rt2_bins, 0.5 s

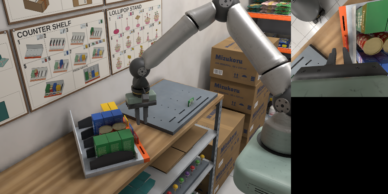R 525 166 105, 1 0 -100, 57 82 1, 19. Base. Camera -77 885 688, 56 -69 -45, -79 -61 -3

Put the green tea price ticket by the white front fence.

0 94 43 131 128 129 70 197 128 128 128
